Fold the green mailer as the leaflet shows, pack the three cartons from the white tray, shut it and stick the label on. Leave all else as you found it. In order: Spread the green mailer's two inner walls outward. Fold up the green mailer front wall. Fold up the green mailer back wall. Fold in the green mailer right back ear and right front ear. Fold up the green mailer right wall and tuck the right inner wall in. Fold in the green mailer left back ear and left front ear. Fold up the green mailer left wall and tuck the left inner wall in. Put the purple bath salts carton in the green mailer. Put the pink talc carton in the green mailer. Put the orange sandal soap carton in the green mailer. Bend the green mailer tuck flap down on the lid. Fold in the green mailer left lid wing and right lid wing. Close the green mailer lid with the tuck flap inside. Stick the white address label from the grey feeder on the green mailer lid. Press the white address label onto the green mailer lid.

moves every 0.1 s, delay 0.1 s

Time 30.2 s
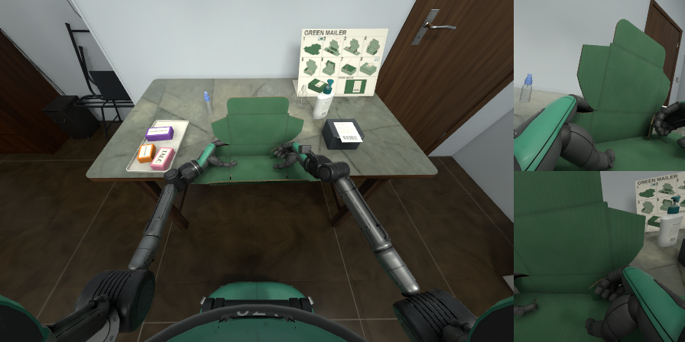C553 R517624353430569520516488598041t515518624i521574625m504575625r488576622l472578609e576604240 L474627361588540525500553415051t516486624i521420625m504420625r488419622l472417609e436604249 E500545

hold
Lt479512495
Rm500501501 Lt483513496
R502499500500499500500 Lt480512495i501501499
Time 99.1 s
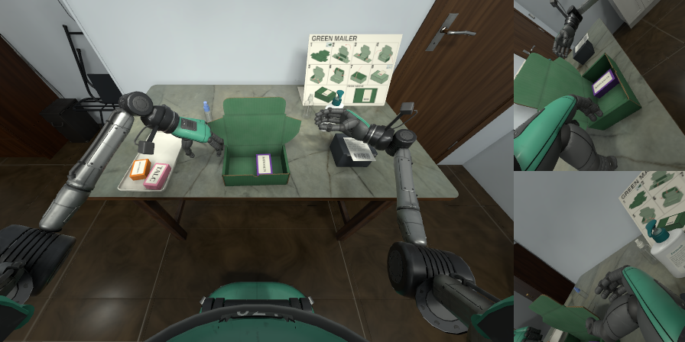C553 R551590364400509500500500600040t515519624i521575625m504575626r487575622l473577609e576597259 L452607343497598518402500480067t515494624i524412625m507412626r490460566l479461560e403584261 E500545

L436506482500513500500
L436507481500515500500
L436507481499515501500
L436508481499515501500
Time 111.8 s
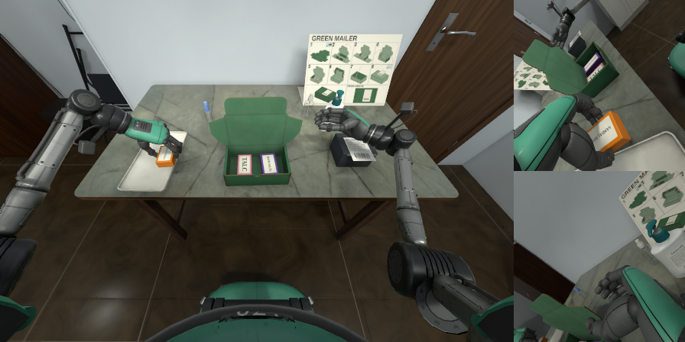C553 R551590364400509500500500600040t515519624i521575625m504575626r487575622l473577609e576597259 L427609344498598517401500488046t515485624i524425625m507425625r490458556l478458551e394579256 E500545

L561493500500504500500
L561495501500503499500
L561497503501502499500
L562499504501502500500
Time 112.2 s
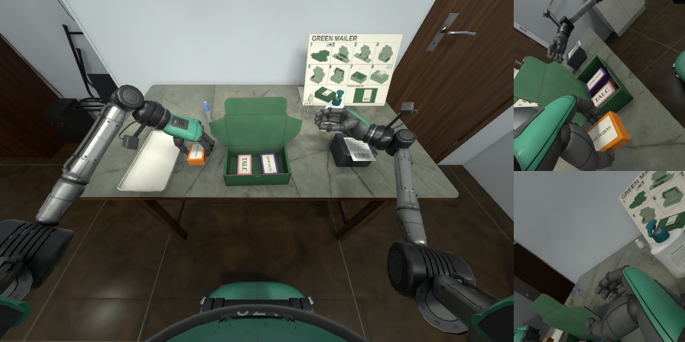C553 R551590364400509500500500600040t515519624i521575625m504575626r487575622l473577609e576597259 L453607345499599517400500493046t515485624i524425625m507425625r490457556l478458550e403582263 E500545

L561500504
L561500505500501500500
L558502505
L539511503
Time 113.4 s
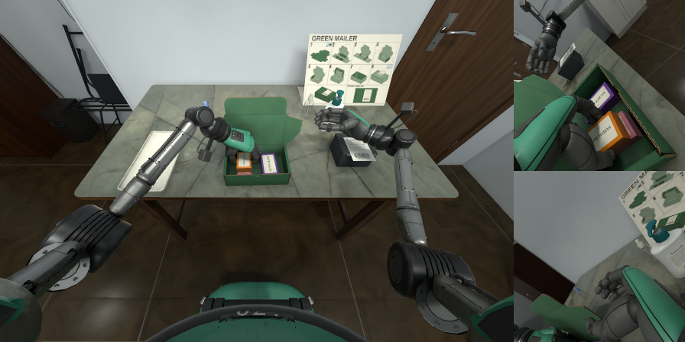C553 R551590364400509500500500600040t515519624i521575625m504575626r487575622l473577609e576597259 L486621348500598518400500496045t516485624i524425625m507425625r490457556l478458550e422588271 E500545

hold
Lt500493499i500504499m500503499
Lt499500500i500501500m500501500
Lt500501500i500499500m500499500
Lt500501500i500498500m500498500
Lt500501500i500497500m500497500
Lt500502500i500497500m500497500
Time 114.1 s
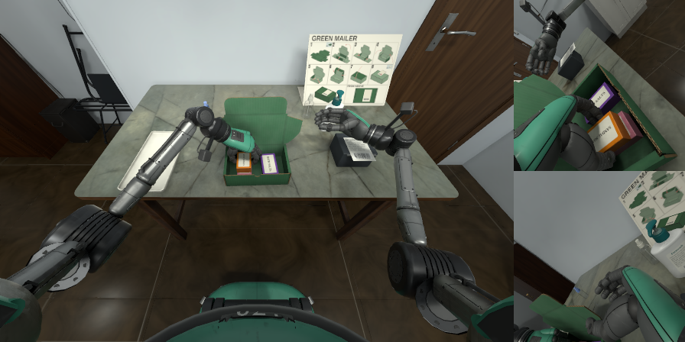C553 R551590364400509500500500600040t515519624i521575625m504575626r487575622l473577609e576597259 L486621348500598518400500496050t516488624i524423625m507423625r490457556l478458550e422588271 E500545

Lt500505500i500493500m500493500r500502504l500501503
Lt500503500
Lr500502507l501502506
Ll500501503
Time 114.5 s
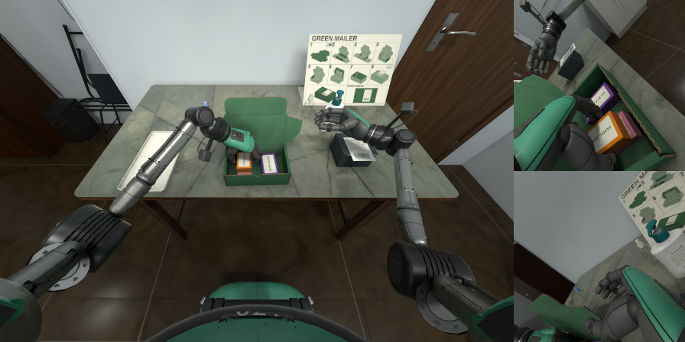C553 R551590364400509500500500600040t515519624i521575625m504575626r487575622l473577609e576597259 L486621348500598518400500496060t516491624i524417625m507417625r490459559l478459553e422588271 E500545

L500495500t499500500r500500503
L500485500r500500502l500500502
L500477500r500500502
L500475500r500500502
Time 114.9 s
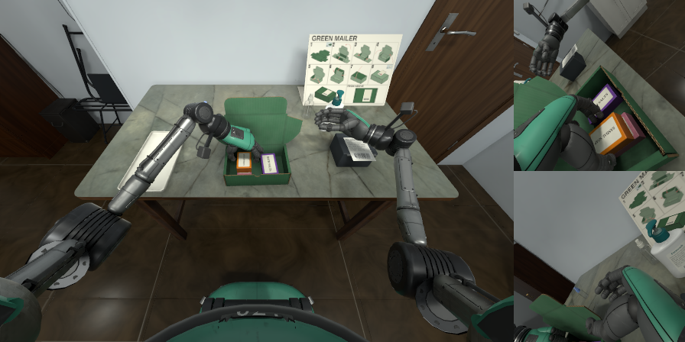C553 R551590364400509500500500600040t515519624i521575625m504575626r487575622l473577609e576597259 L486617348500598518400500496060t515491624i524416625m507416625r490459564l478461557e422587272 E500545

L502468498r500500502l500500502
L506456496
L510446495l501500501
L511443494
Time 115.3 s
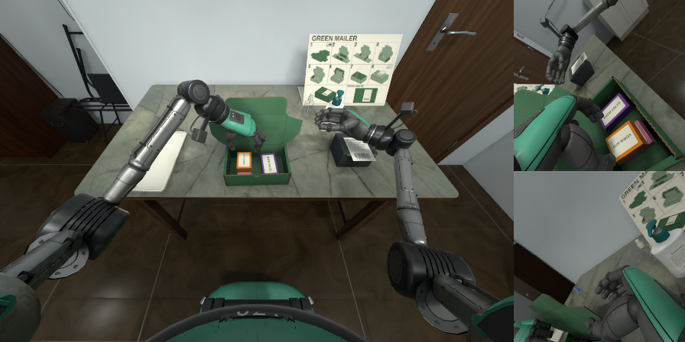C553 R551590364400509500500500600040t515519624i521575625m504575626r487575622l473577609e576597259 L488601347500598518400500496060t515491624i524416625m507416625r490459566l478461559e422583275 E500545

L512444495
L513445497
L516446502
L520447507
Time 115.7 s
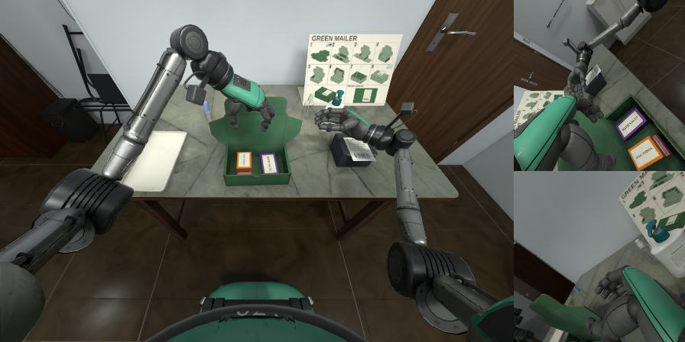C553 R551590364400509500500500600040t515519624i521575625m504575626r487575622l473577609e576597259 L493578345500598518400500496061t515491624i524416625m507416625r490459566l479461559e426575283 E500545

L520458518500500501500e517459524
L516475533e513455521
R492500502500499500500 L511490547e516457516
R477500507500497500500 L508499554
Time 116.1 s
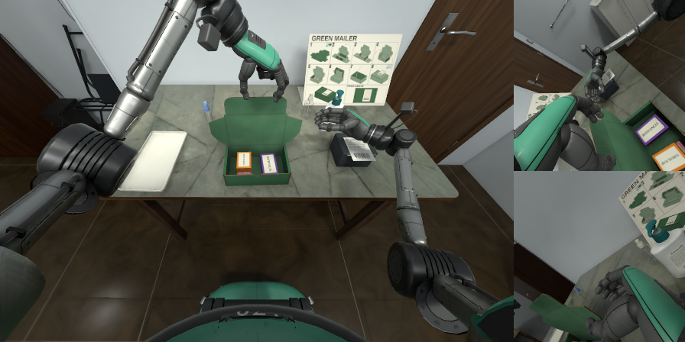C553 R550590364400509500500500600040t515519624i521575625m504575626r487575622l473577609e576597259 L501563356499599517400499496061t515491624i524416625m507416625r490459566l479461559e433559293 E500545

R473500508499496500500 L505503545
R484500505 L502503523
R495500501500499500500 L500501507
hold
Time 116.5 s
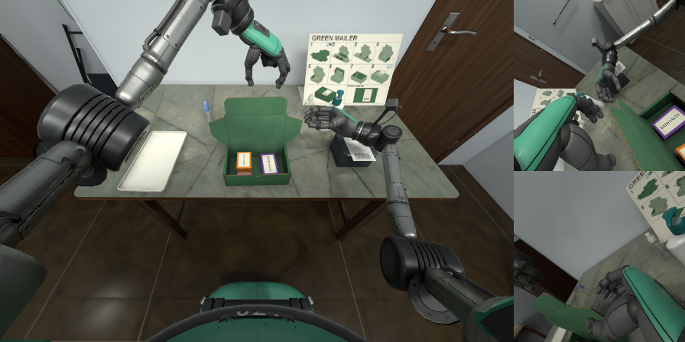C553 R542591366400509496496501600040t515519624i521575625m504575626r487575622l473577609e573596261 L503563370499599517400500496061t515491624i524416625m507416625r490459566l479461559e443546296 E500545

hold
R486499499t500504500i500496500m500494499r500495500l500496500
R472499499e494505494
R465500498t500504500i500496500m500495500r500495500l500496500e496505493
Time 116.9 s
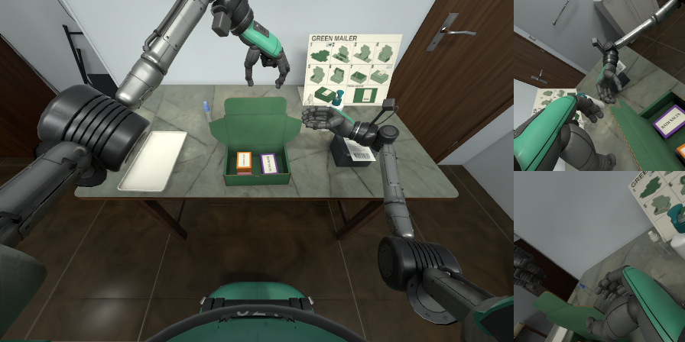C553 R538591366400509496496501600036t515521624i521573625m504572625r487573622l473575609e572596262 L502563370499598518400500496061t515491624i524416625m507416625r490459566l479461559e443546297 E500545

R467500498t500504500i500496500m500496500r500495500l500496500e495505494
R467499498i500496500m500496500r500495500l500496500e497503495
R469500498t500504500i500496500m500495500r500495500l500495500e498502496
R481500499t500504500i500496500m500496500r500495500l500495500e499501498
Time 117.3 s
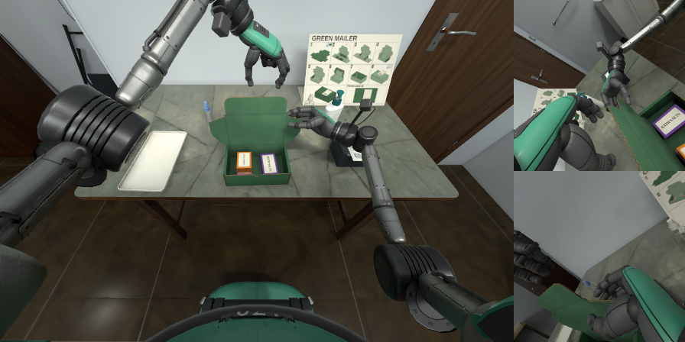C553 R524591365400509496496501600026t515525624i521568625m504566625r487566622l473570609e570598259 L502563370499598518400500496061t515491624i524416625m507416625r490459566l479461559e443546297 E500545

R493500499t500504500i500496500m500496500r500495500l500495500
Rt500504500i500496500m500495500r500495500l500495500
Rt500504500i500495500m500495500r500495500l500495500
Rt500504500i500495500m500495500r500495500l500495500
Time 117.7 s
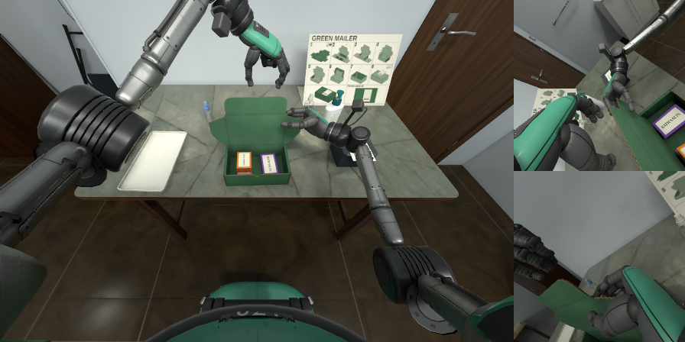C553 R521591365400509496496501600016t515530624i521563625m504560625r487560622l473563609e570599259 L502563370499598518400500496061t515491624i524416625m507416625r490459566l479461559e443546297 E500545

Rt500504500i500495500m500495500r500495500l500495500 L500501499
Rt500504500i500495500m500495500r500495500l500495500 L499507499
R500500500501500500500t500504500i500495500m500495500r500494500l500495500 L499515500
R500500497504500500500t500504500i500495500m500495500l500495500 L498518500
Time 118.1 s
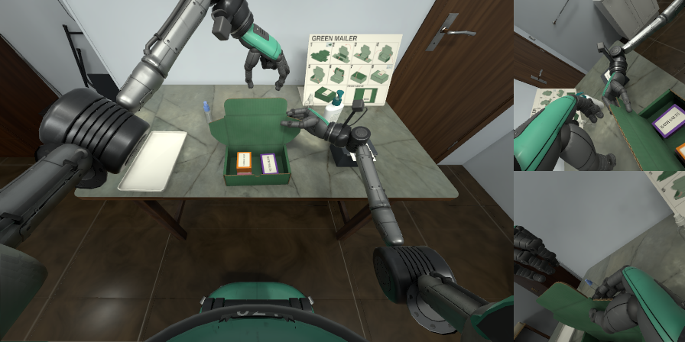C553 R521591365400509496496501600005t516535624i521556625m504554625r487554622l473557609e570598259 L502565370499598518400500496061t515491624i524416625m507416625r490459566l479461559e442547296 E500545

R500499495506500500500t499504500i500495500r500499500 L498518498
R500499495t500506498i500497499m500498499r501498499l500495500 L499511490
Rt502519493i499492496m500495497r501496498 L501504482
Rt504530485i499486492m501492494r501494498 L501500479
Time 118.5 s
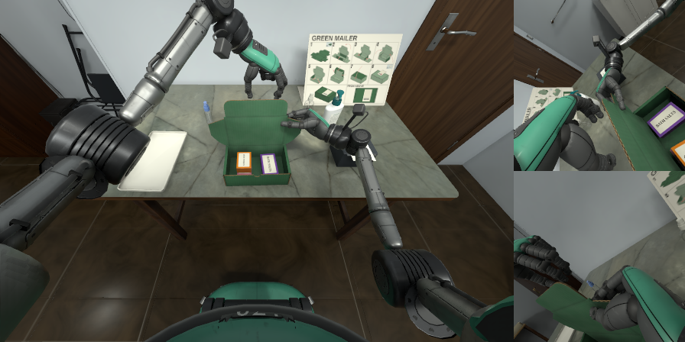C553 R521591364400509496496495600000t515537624i521552625m504552626r487552622l473552610e569599257 L502571368499598518400500496061t515491624i524416625m507416625r490459566l479461559e440552295 E500545

Rt504532484i499484492m501491495r501495498l501498499 L500501480
Rt504533483m501490495l501497499 L500504482
Rr501495498 L501506483
R500500501m500491496l501498499 L501509484499500500500
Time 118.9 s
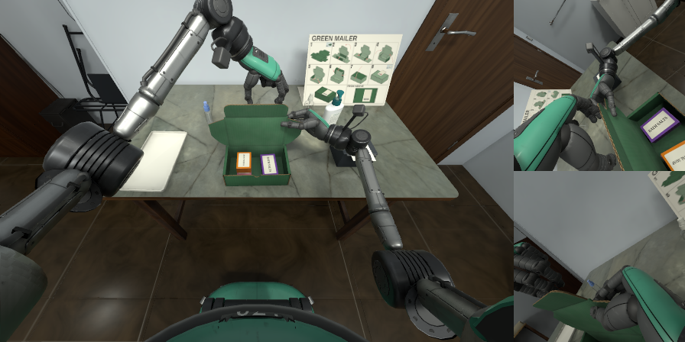C553 R521591363401509496495494600000t515538624i519550624m505551625r488551622l472550610e569600257 L502572360499598518400500495060t515491624i522416625m507416625r490459566l479461559e435558293 E500545

Ri501487494m500492496l501498499 L501512485
L501515488i503499500
L501516491
L501517493i504498500
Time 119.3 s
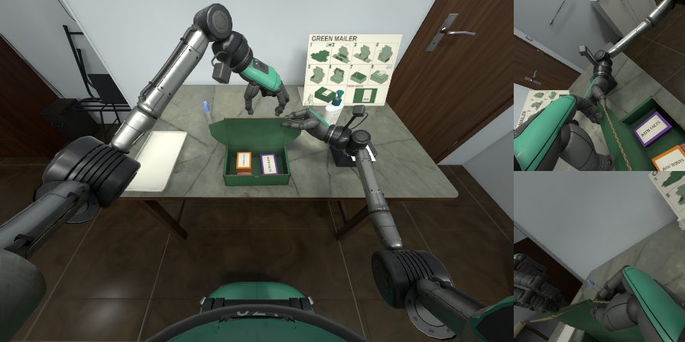C553 R521591363401509496495494600000t515538624i518550624m505550625r488551622l472550609e569600257 L503577355500598518400500495060t515491624i522417625m507416625r490459566l479461559e432564291 E500545

L500517495
L500517498i504498500
L500516501
L500515502
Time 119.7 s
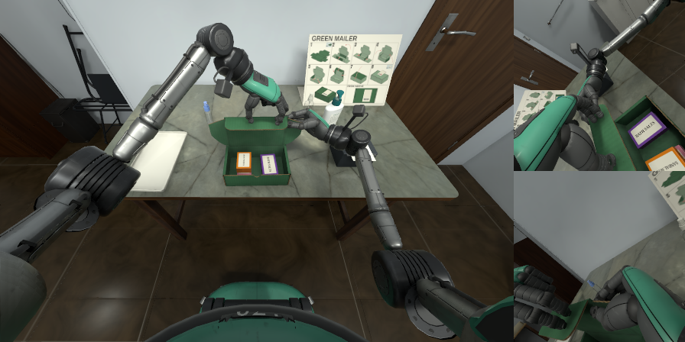C553 R521591363400509496495494600000t515538624i518550624m505551625r488551622l472550609e569600258 L503582353500598518400500495061t515491624i525416625m507416625r490459566l479461559e430567289 E500545

L500514503
L499514505t500499500i498500500m500499501
L498514506
Lm500498502
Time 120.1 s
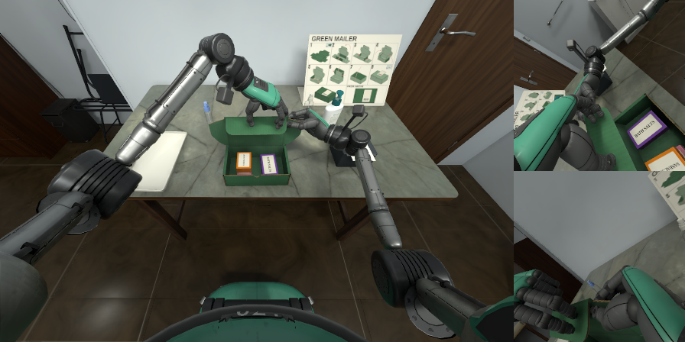C553 R521591364400509496496494600000t515539624i518551624m505551625r488551622l472550609e569599258 L503586355500598518400501496060t515491624i525415625m506417624r490459566l479461559e431569288 E500545

Lm500497502
Ri502485493m500490494 L499505502
hold
Rt504525489i502487494m501492496r500496498 L498502501t500497500i499503500m499502501
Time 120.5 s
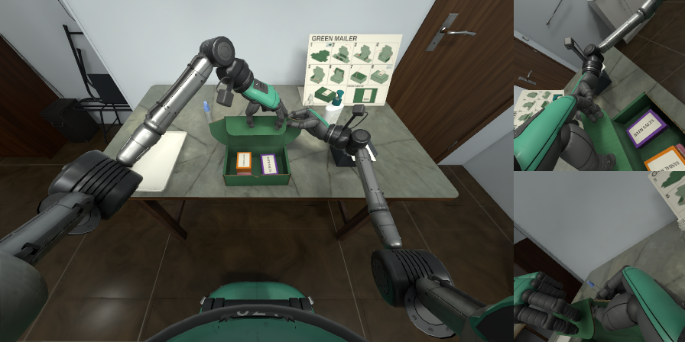C553 R521591364400509496496494600000t515539624i517551624m503551625r488551622l472550609e569599258 L503587355500598518400501496060t515491624i524415625m507416625r490459566l479461559e431569288 E500545

Rt502509497i502495498m501497499r500499499l501499500 L494489496t500491500i499509500m499508501
Rt501500500i501501500m501500500r500501500l500501500 L488476491499498500500t500488500i500513500m499512500e487493501
Rt500499500i500501500m500501500r500501500l500502500 L471475492494490494500t500489500i500512500m500512500
R499500499500500500500t500499500i499502500m500502500r500502500 L454482496487481487500t500497500i500501500m500502499
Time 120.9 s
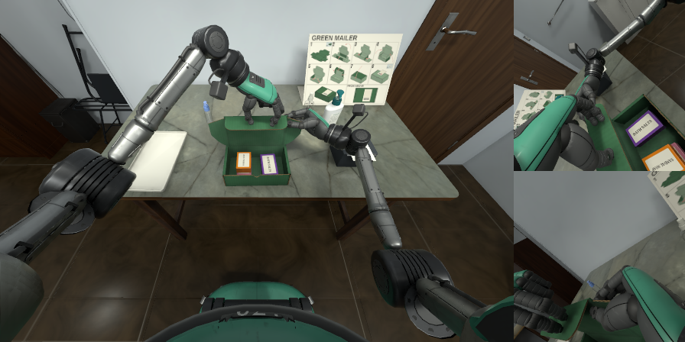C553 R521591364400509496496494600000t515537624i518552624m504552626r487552622l472551610e569599257 L499581352501599517400502494042t515481624i524426625m506424625r490459566l479461559e428568288 E500545

Rt500499500i499502500m500503500r500503500l500502500 L443489500483476482500t501487497i499506499m500506498r500500498l500500499
Rt500495499i499506500m500508500r501507500l499507500 L439491502481474481500t502475493i499512497m499513496r500500497l500500497
Rt500489500i501513501m501512500r501513500l501513500 L438493502481473480500t503468489i498517496m499517495
Rt500489500i502514501m500512500r500510499l500518500 L439493501481473480500t502479492i499512497r500500497l501500498
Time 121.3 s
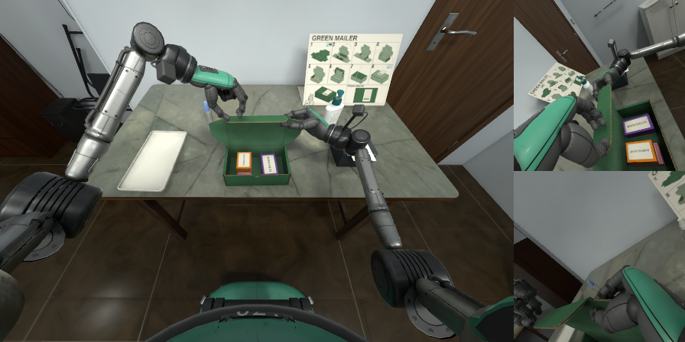C553 R521591363400509496496494600008t515534624i517557624m504558626r488557622l472556610e569599257 L477576351524597497412520458011t516462620i523436623m506435623r490459564l479460557e414573280 E500545

Rm500508500r500509500 L440495501481473481500t498519506i501492503m501492504r500500502l500500502
R501499500500500499500i503505500m500505500r499506500 L445499502481473481500r500500502l500501502
R506500500499500494500 L462513507481473481500l500500502
R511501500499500489500 L481527512481473481500r500500502l500500502
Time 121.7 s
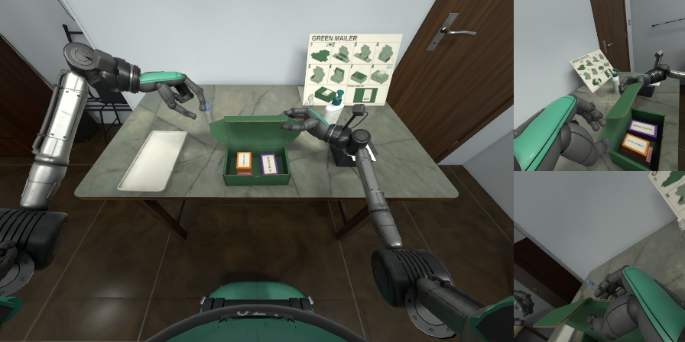C553 R521591364401510496496495600029t515525624i520569625m504569626r488569622l472572610e569599258 L454574351554583488443526422024t515471624i523433625m506432625r490460565l479461558e402578267 E500545

R514502500499501486500 L491535515482473481500
R515502500499501485500 L493536515482473481500i500499500l500500501
R514501500499500484500 L493536513482473481500
R513501500499500485500 L495533512483475482500
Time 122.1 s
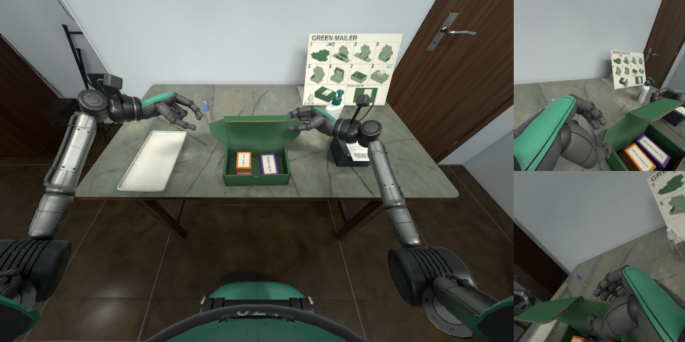C553 R527592364405530497496497600030t515524624i521570625m504569626r487570622l472572610e576597258 L450587357579561495484512402030t515475624i523431626m507431626r490460566l479461560e403586257 E500545

R513501500499500485500 L508521508489484489500
R513501500499500486500 L522508504
R508501500499500491500 L530500501
R503501500 L529499500
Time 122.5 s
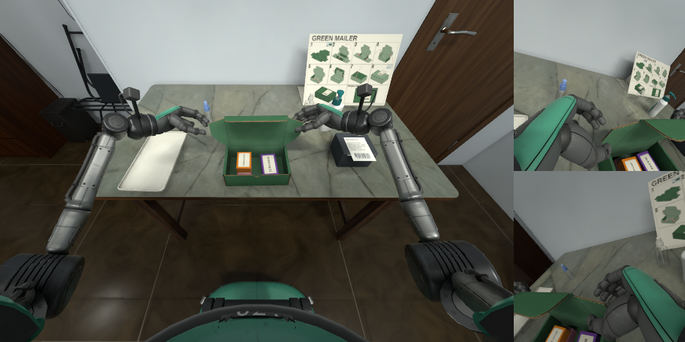C553 R532593364413549496496500600030t515524624i521570625m504569626r487570622l472572610e583593260 L455594361587550504504500400030t515475624i523431626m507431626r490460566l479461560e407592253 E500545

L518499500
hold
hold
hold
hold
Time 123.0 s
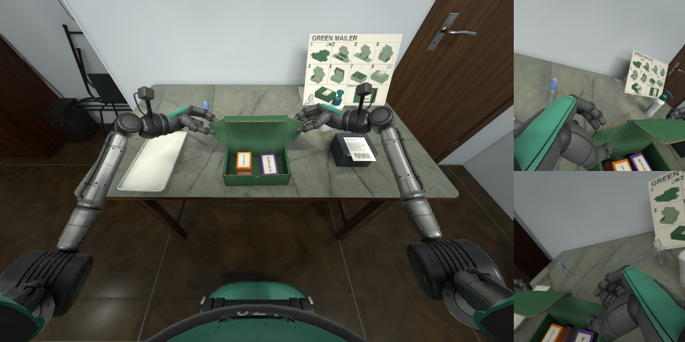C553 R533594364413550496496500600030t515524624i521570625m504569626r487570622l472572610e584593260 L461594361586550504504500400030t515475624i523431626m507431626r490460566l479461560e409593254 E500545

hold
R500499499 L500500500
hold
R500499499
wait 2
R500500498500505500500t500502500i500498500m500497500r500497500l500497500 L501500500500497500500t500497500i500503500m500504500
R501500496500510500500t500505500i500495500m500494500r500495500l500495500 L501500500500493500500t500494500i500506500m500506500
R501500496500511500500r500495500l500495500 L501500499500491500500m500506500
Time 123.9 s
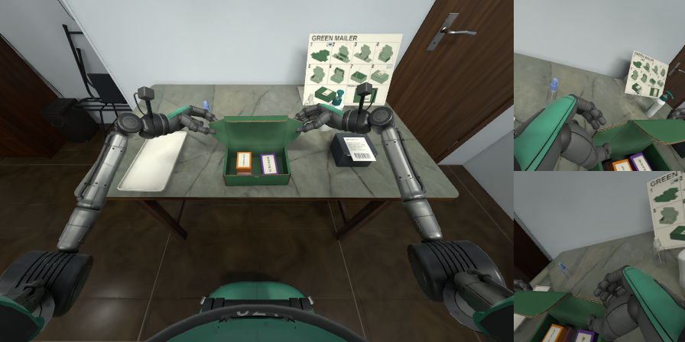C553 R533593363413550498498500600029t515524624i521569625m504569626r487570622l472571610e584593258 L461594361586550505506500400029t515475624i523431626m507431626r490460566l479461560e409593253 E500545

R500499497500510500500t500504500i500495500m500494500r500495500l500494500 L500500498500491500500t500495500i500506500m500506500
R500500498500509500500t500503500i500495500m500494500r500495500l500494500 L500500499500491500500t500496500i500506500m500506500
R499500499500509500500t500503500i500495500m500494499r500495500l500494500 L501500499500490500500t500496500i500506500m500506500e500504490
R499499499500510500500t500503500i500495500m500494499r500495500l500494500 L501499498500490500500t500495500i500506500m500506500
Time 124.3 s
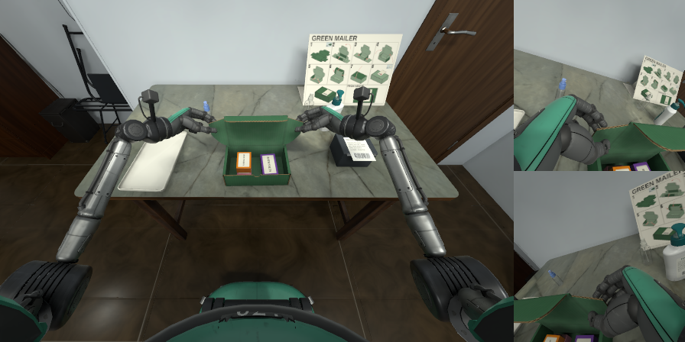C553 R533594363414550511513500599017t515530624i521563625m504561626r487563622l472564610e584596253 L461594361585550516518500402014t515468625i524439626m507439626r490460566l479461560e410595249 E500545

R499500497500510500500t500504500i500495500m500495500r500494500l500494500 L501500497500490500500t500495500i500506500m500506500
R499500495500513500500t500504500i500495500m500495500r500494500l500494500 L501500495500487500500t500495500i500506500m500506500
R498500492500517500500t500504500i500495500m500495500r501500500l500495500 L502500493500483500500t500495500i500506499m500505499
R497500490500519500500t500504500i500495500m500496500 L503500491500481500500t501493497i499504498m499505497r500500499
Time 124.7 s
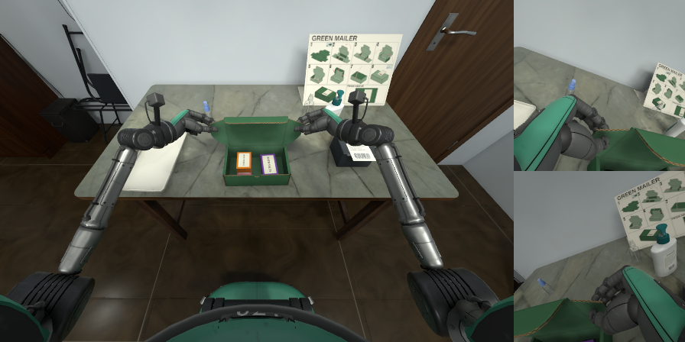C553 R533594362417550525529500596006t515534624i521557626m504555625r487557622l472556610e582599248 L462594360581550529534500406003t515463625i524446626m507446627r490460566l479461560e412598245 E500545

R497500490500519500500t500501500i500498500m500500499r500498499l500496500 L505501489500481500500t502481492i498508496m498511493r500500497l500500498
R495500489500519500500t501512496i499494497m500496498r500496498 L506501489500480500500t504470485i496513494m498517490l501500497
R494501489500519500500t503525489i499489494m500493495r500494498e469511481 L507501489500480500500t506468484i496514493m498519489r500500497e536512483
R493501489500519500500t505532484i499485492m501490494r501493497e475507484 L508501489499481500500r500500497l501499497e528508486
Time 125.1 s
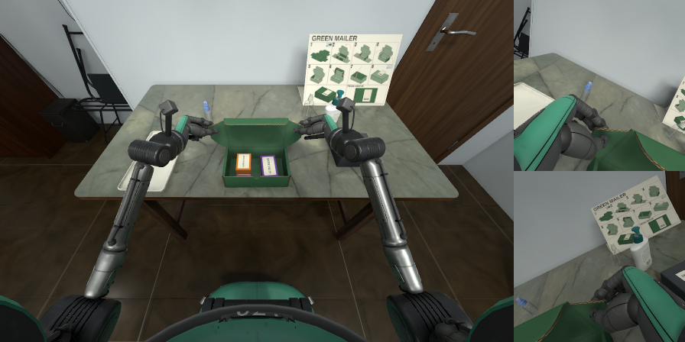C553 R532594359427550547554500584001t515536624i521551625m504554626r487559622l472552610e571606239 L463595357570550551558500419000t514460623i523449625m506446626r490460564l479461558e425605236 E500545

R491501489500518500500t505530485i499487493m501489494e477505487 L510501489499483500500i500516492e524505489
R489501490499518500500i500486493m501488494r501492497l500499500e475504490 L512502490499483500500i502515493m498517490r500500497l500500498e525504492
R487501491499518500500i501485493r501494498e474503493 L514502491500482500500m498518489r500500497l500500498e525503495
R486501491499516500500i503484493m500489495e479502496 L516502492500484500500e521502499
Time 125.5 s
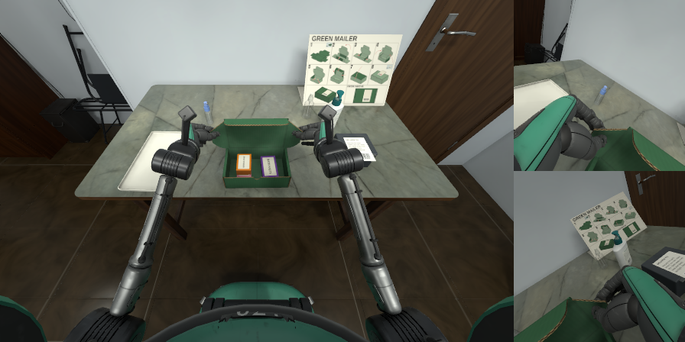C553 R530594355442550564574500567000t514540623i517551624m505553625r487556621l472551610e561608233 L465595354555550567577500437000t513460623i520449625m507447626r491460561l479460555e436608232 E500545

R486502492500513500500e485501499 L517501493500487500500r500499497l500499498e515501502
R485502494500511500500e487500502 L517502494499489500500t505469484m499516490l500499498e512500505
R484502495499509500500i501482491e487499503 L516502495500491500500e512499505
R485504494499508500500e489499502 L515503495500493500500m499514492r499499499l500499499e510499504
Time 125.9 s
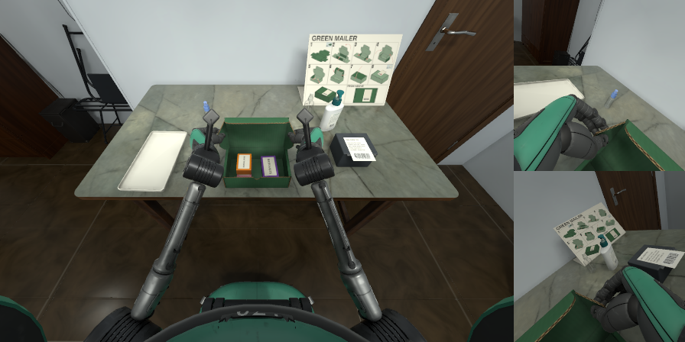C553 R527594352457549575587499550000t515539623i518552624m505551624r488552620l472550610e554609232 L469595351539550577589500455000t516461624i524448625m506449624r491459558l479459552e443608232 E500545

R486506493499506501500e494500501 L515504494500494500500e506500503
R489508490499503501500e506501499 L512507491e495500502
R491511488t502528486i499483492e517501497 L510510489t501469483r500499499l500500499e484500500
R492514487501498501500e524500494 L508514487500502499500e477499497
